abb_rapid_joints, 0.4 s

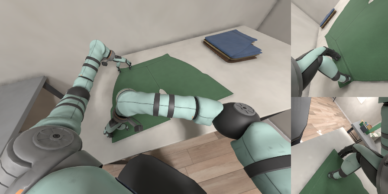R joints 95 -5 -74 86 113 -72 -14, 226 248 17, 0 0 -100, -73 68 0, 61, tips 13 3 104, 18 76 106, 4 76 105. L joints 46 56 6 64 107 -102 -20, 596 469 16, 0 0 -100, -74 67 0, 61, tips 13 -3 104, 17 -76 105, 4 -76 105. Torso joints 149. Base. Head 28 42. Camera 196 42 448, 46 35 -82, 45 -88 -12
T_ROB_R: MoveAbsJ [94.8,-5.2,-73.5,85.5,113.4,-72.2,-13.7], vmax, fine, tool0;
T_ROB_R: g_MoveTo 60.6;
T_ROB_R: Set_thumb [12.8,2.6,104.4];
T_ROB_R: Set_index [17.7,75.6,105.5];
T_ROB_R: Set_middle [3.5,76.1,105.2];
T_ROB_L: MoveAbsJ [45.7,55.8,6.0,64.0,106.7,-101.9,-19.6], vmax, fine, tool0;
T_ROB_L: g_MoveTo 60.5;
T_ROB_L: Set_thumb [12.5,-2.8,104.1];
T_ROB_L: Set_index [17.4,-76.0,105.2];
T_ROB_L: Set_middle [3.6,-75.9,105.1];
Set_torso [149.1];
Set_base [0.0,0.0,0.0];
Set_head [28.0,42.0];

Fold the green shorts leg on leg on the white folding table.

T_ROB_R: MoveAbsJ [94.7,-5.1,-73.6,85.5,113.3,-72.1,-13.9], vmax, fine, tool0;
T_ROB_R: g_MoveTo 60.9;
T_ROB_R: Set_thumb [12.9,2.2,104.4];
T_ROB_R: Set_index [17.7,75.9,105.4];
T_ROB_R: Set_middle [3.5,75.8,105.2];
T_ROB_L: MoveAbsJ [45.5,55.6,6.1,64.0,106.6,-101.7,-19.8], vmax, fine, tool0;
T_ROB_L: g_MoveTo 60.7;
T_ROB_L: Set_thumb [12.2,-2.6,104.2];
T_ROB_L: Set_index [17.5,-75.8,105.2];
T_ROB_L: Set_middle [3.6,-75.8,105.1];
Set_base [0.0,0.2,0.0];
Set_head [27.9,42.1];
